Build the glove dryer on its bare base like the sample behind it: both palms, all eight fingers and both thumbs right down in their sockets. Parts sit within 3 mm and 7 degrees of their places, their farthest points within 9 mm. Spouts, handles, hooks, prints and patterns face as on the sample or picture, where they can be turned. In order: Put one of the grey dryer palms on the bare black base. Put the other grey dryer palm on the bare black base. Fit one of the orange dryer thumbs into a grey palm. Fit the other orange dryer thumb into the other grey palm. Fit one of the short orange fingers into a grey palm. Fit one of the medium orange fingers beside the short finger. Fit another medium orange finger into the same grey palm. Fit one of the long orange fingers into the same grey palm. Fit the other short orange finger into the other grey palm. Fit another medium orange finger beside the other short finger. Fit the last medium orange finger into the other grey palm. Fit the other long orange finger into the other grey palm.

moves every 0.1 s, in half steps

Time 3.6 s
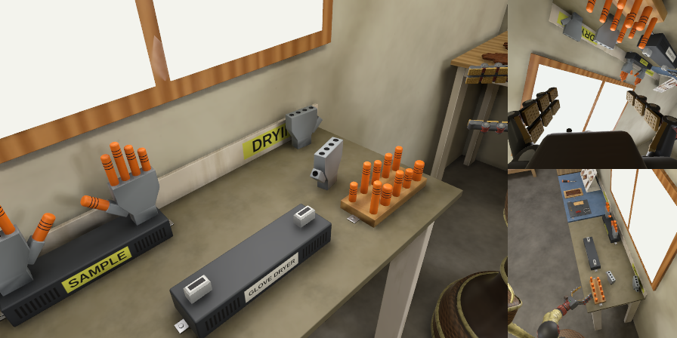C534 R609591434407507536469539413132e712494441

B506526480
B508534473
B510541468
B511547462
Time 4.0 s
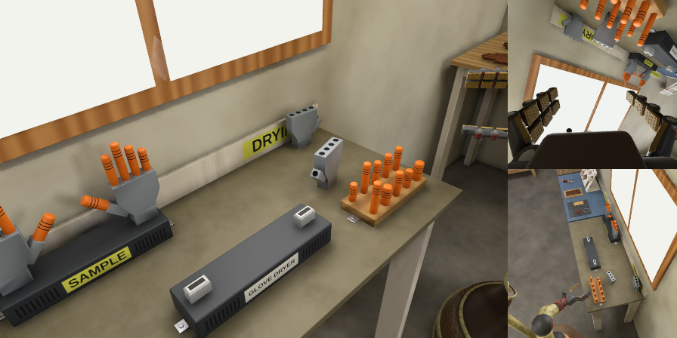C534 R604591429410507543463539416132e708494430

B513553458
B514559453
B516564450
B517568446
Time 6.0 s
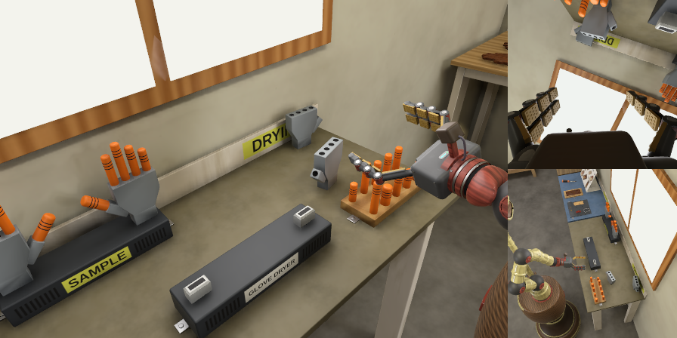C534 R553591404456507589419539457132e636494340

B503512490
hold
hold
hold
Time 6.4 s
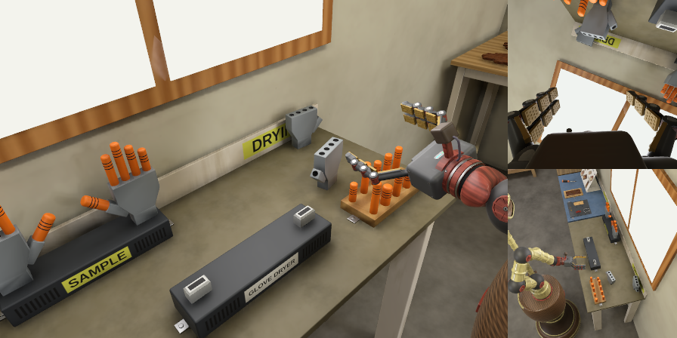C534 R553591404457507590418539458132e633494339

hold
hold
R500500506500498492500
R500502516502498483500
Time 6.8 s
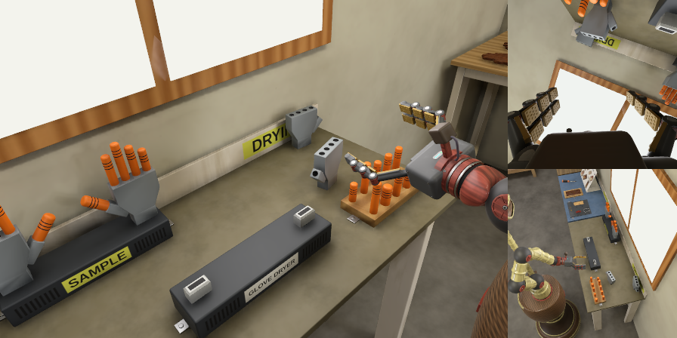C534 R552591405456509590420542457132e633494339

R502506529504494468500
R500514537506490453500
R498516544506486440500
R498516544507484436500
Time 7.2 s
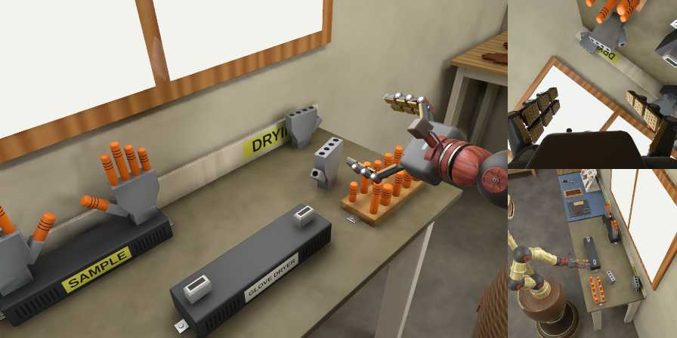C534 R551594413455520587443568454132e633490340

R497516542509480433500
R499518542509476435500
R500518539510474437500
R502516539510472437500
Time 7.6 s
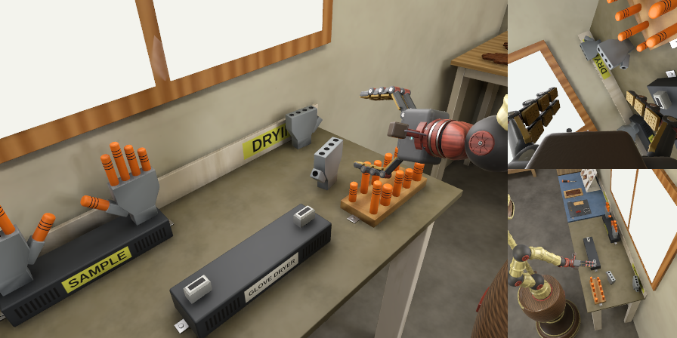C534 R551598421453536581487587453132e633486341

R500514537510470439500
R500514537510466439500
R499516535509464442500
R499516535509462443500
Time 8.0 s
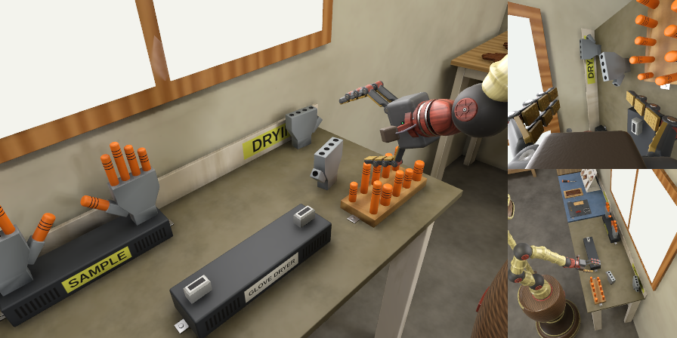C534 R550602428453551572535586462132e632482343

R499516534510460445500
R501518533510458445500
R501516533510456447500
R501516535509454450500
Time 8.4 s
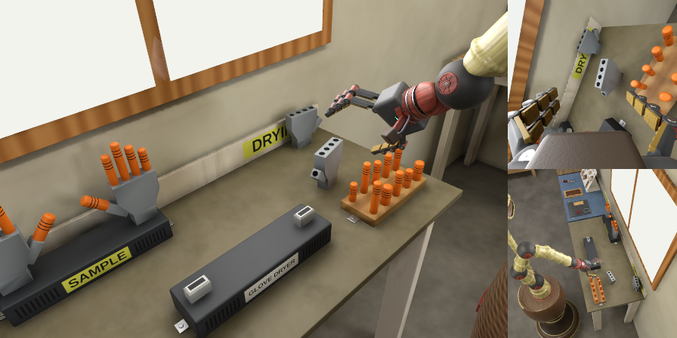C534 R549606435455564562573566484132e628480348

R501518535509452452500
R499518534509452456500
R499516527506458463500
R500510523505466472500
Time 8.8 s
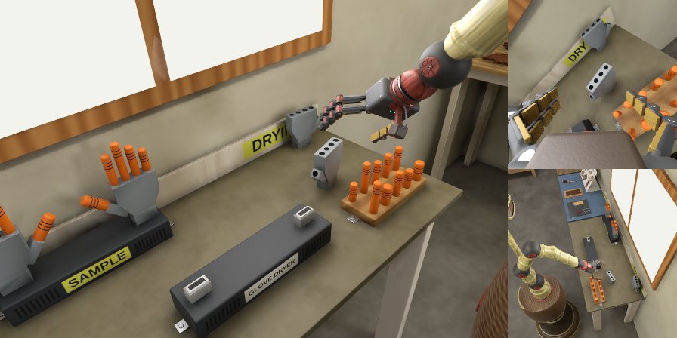C534 R548610442458574552590542514132e624480354

R501508518504470476500
R502508516503474481500
R502506514502480485500
R503506512501484489500
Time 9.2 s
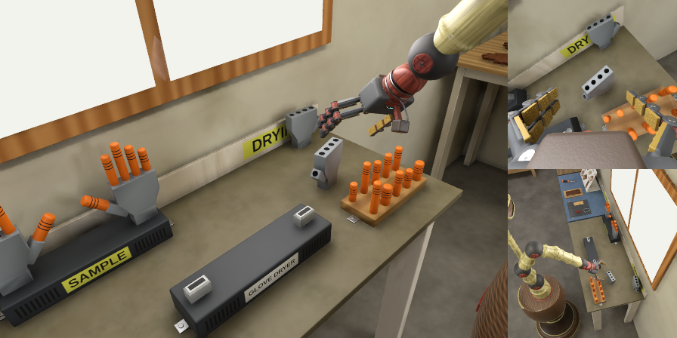C534 R548612445460579547591528529132e622481358

R503504512500484492500
R503504512500484494500
R501504510498484492500
R501504510500484492500
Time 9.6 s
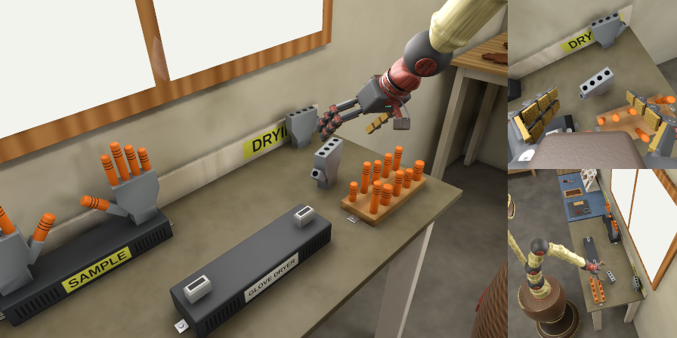C534 R548614447461581543589523539132e617476365

R501500510500486492500
R502500508502486491500
R502502508500486492500
R500504508500484492500e489506520
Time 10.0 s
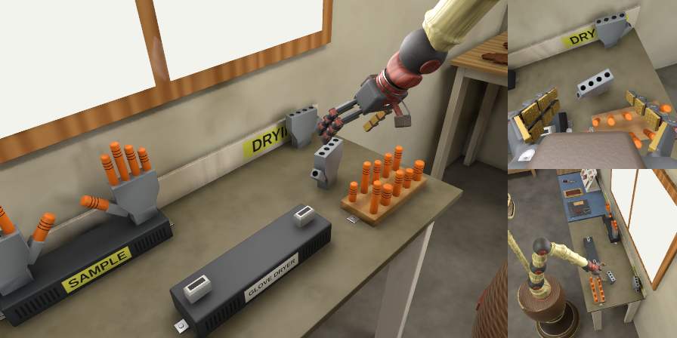C534 R548615448461583540586517548132e615475369

R499502511500486492500e494512514
R502506508502484491500
R501490512502482491500
R503502510501484489500
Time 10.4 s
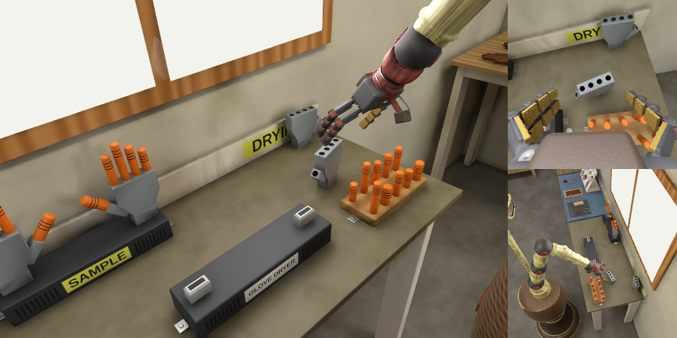C534 R547616450462585536581513557132e614477371

R503508510500486492500
R500508508500486492500
R499512513501478487500
R497522519503464481500
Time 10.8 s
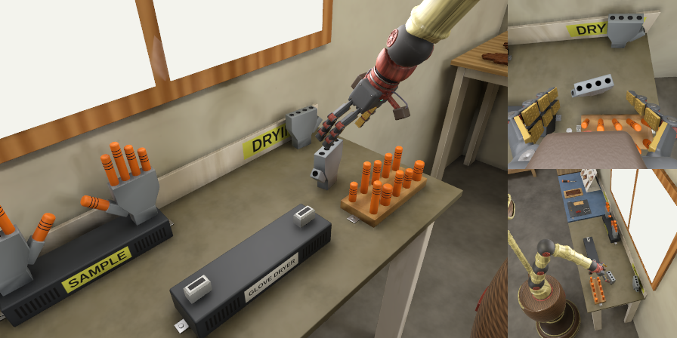C534 R547619453464588531574506567132e613478374

R496526522501460481500
R496522516500470485500
R500512506500484494500
R504502499501494498500
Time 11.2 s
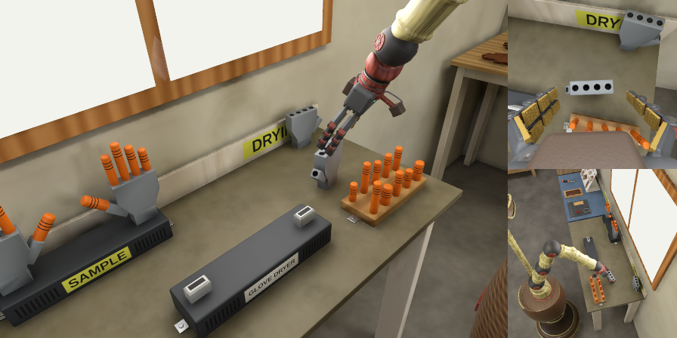C534 R546624456467591525560500580132e609482380

hold
hold
hold
R500498500
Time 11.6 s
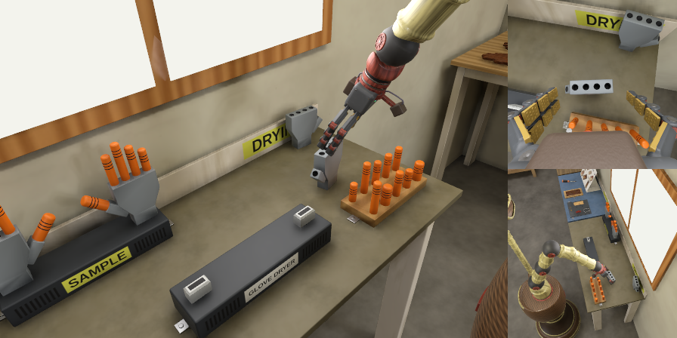C534 R546623456467591525560500580132e609482380

hold
R498504501
R495516504
R489532507
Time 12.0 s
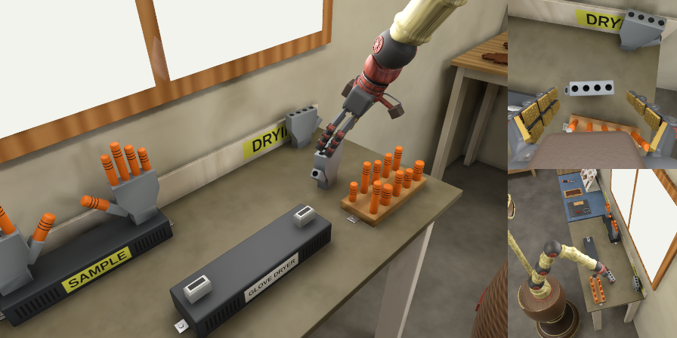C534 R545625456467591525561500580132e608483382

R486544510
R486546510
R488536508
R493520504
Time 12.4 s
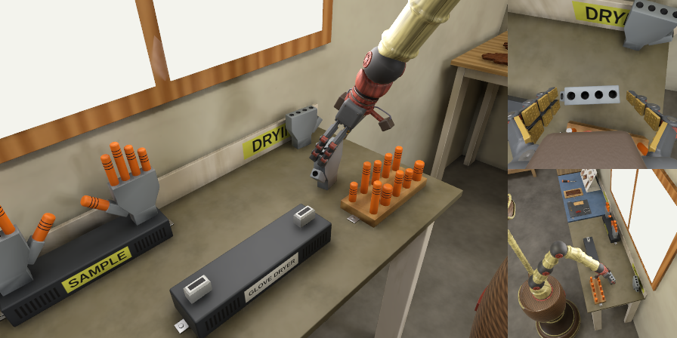C534 R542634458467591525561500580132e603487388

R499508498
hold
hold
hold
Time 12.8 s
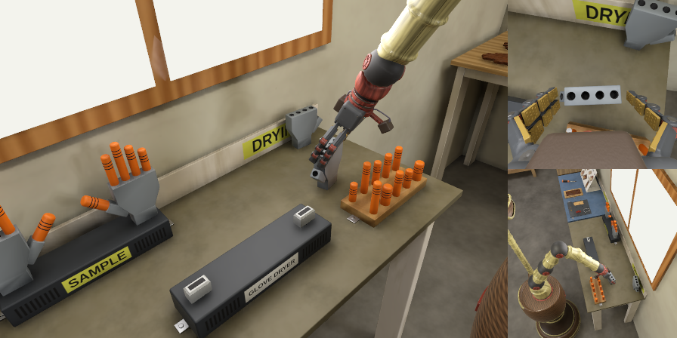C534 R541635458467591525561500580132e602488389

hold
hold
R504496499
hold
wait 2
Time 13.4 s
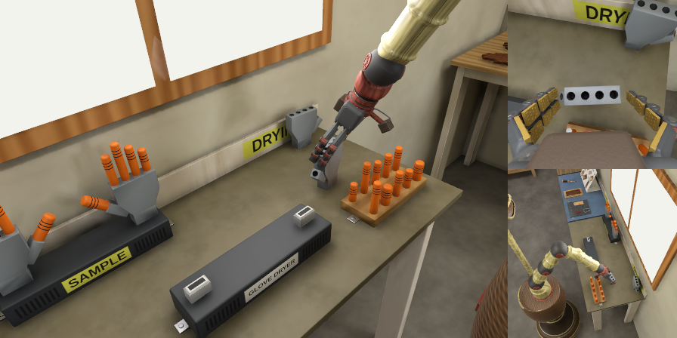C534 R542635458467591525561500580132e602488389

R504496499498500501463
hold
hold
hold
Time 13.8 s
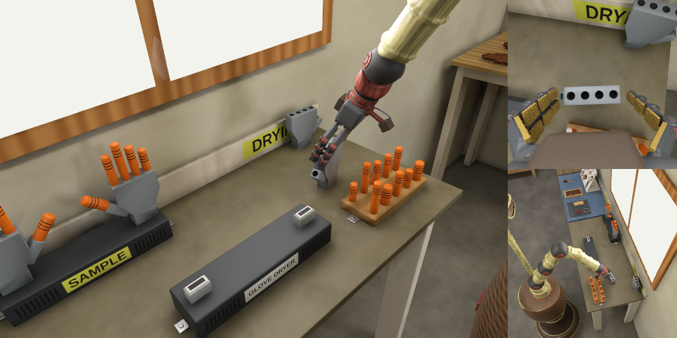C534 R542634458467591525561501580132e602488389

hold
hold
hold
hold
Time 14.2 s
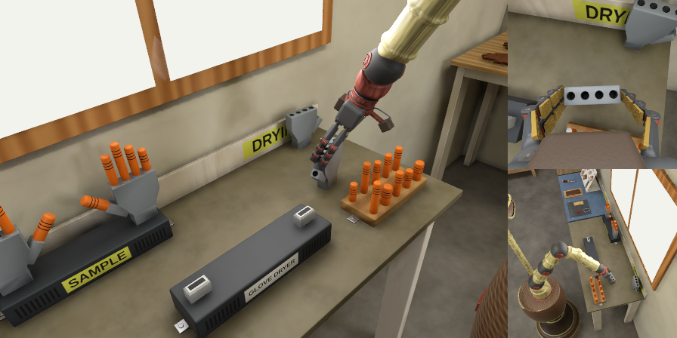C534 R542635458467591525561501580104e602488389

hold
hold
hold
hold
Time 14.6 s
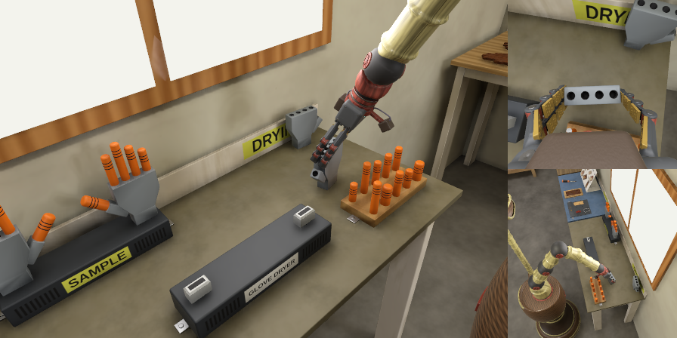C534 R542634458467591525561501580103e602488389

R502496499
R501486498
R501470496502500501500
R495444483508502506500
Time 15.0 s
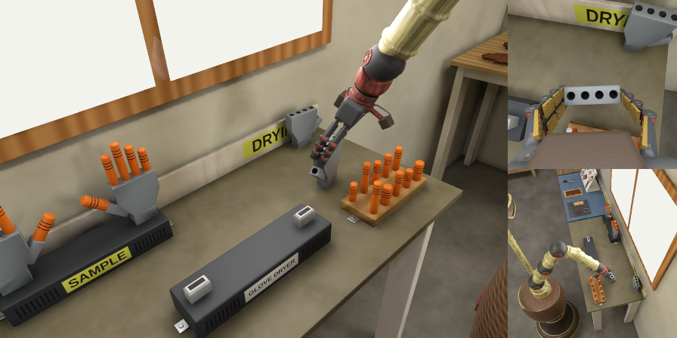C534 R541631458466591526561500580103e603487387

R490432465511504511500
R483436455511506511500
R482454451509506510500
R479464454509506510500
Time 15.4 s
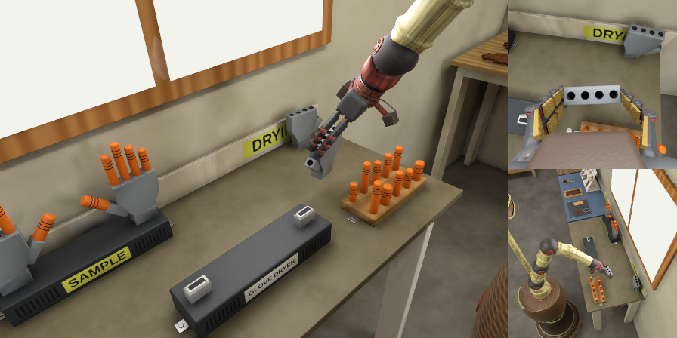C534 R538620449461586534564498577103e608480375

R477464446510508508500
R473458426510512508500
R471458417508514506500
R472466423502512501500
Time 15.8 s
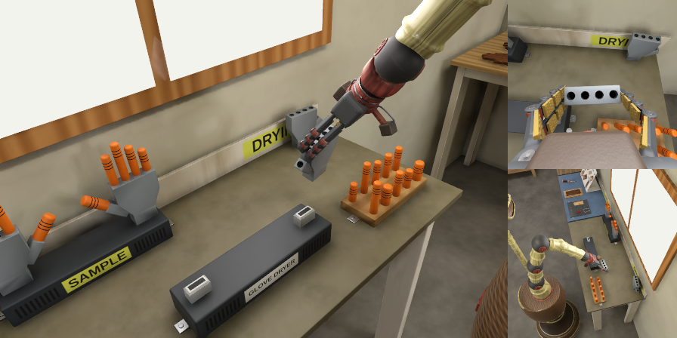C534 R532612435461581544571496571103e611476363

R476474436498510499500
R475480440493510496500
R476480436491510496500
R478482434490508494500
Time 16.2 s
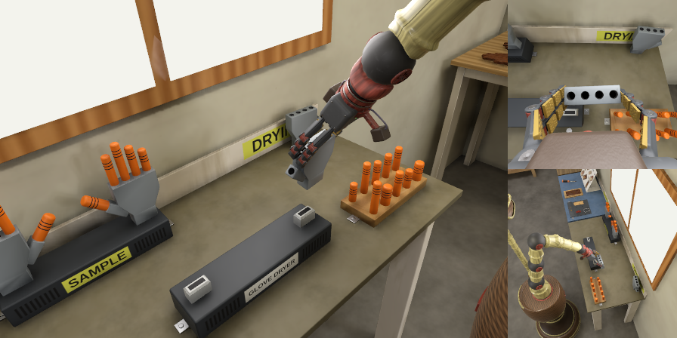C534 R526608423467584543575496566103e611474356

R476484430488506493500
R473492424483504492500
R472500427481502493500
R479506446484500496500
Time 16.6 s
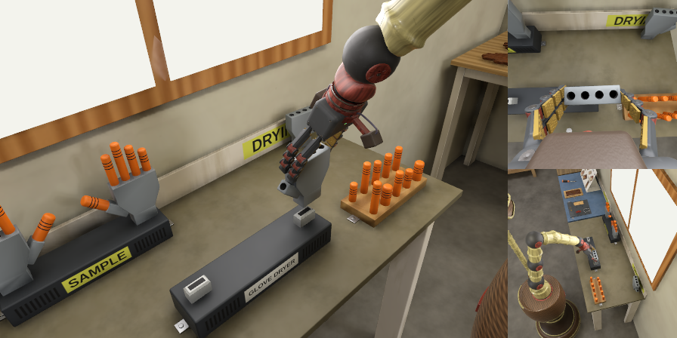C534 R520608408473590535577498564103e610474352

R489508468489500499500
R499504488494500500500
hold
hold
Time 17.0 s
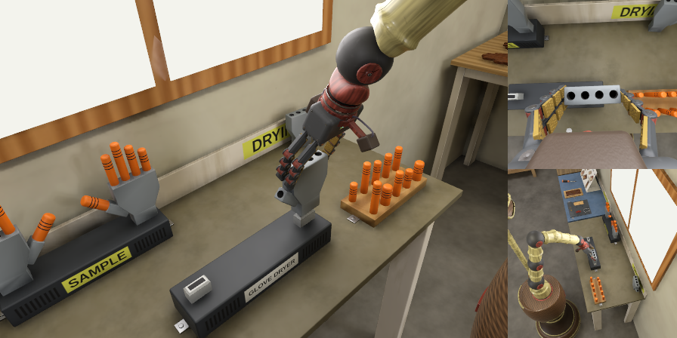C534 R519609406474591531577500564103e608474352

hold
R500508500
R501518502
R501524502
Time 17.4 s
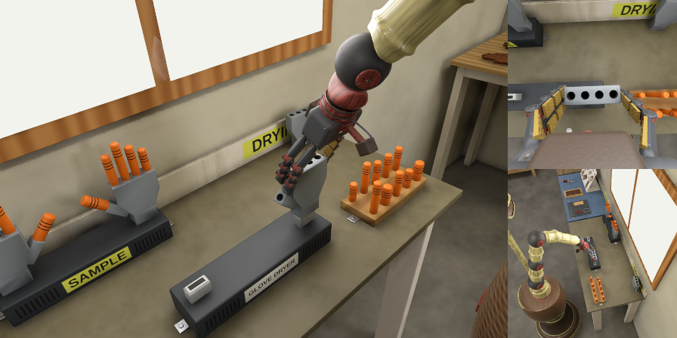C534 R519612406474591531577500564103e606475353

R502520501
R504520499
R506522498
R504532499
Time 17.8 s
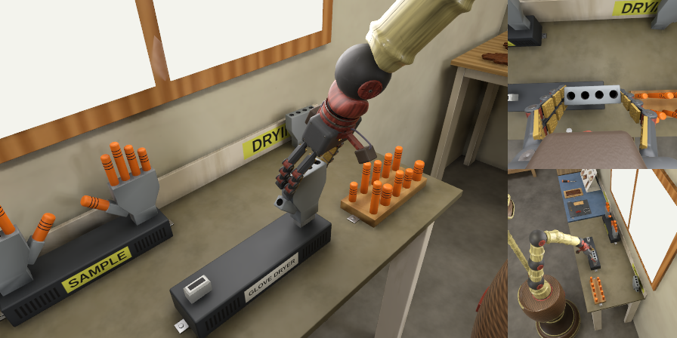C534 R519615406473591532577500564103e604476354

R504538499498502501500
R502542499
R502538501
R504530499
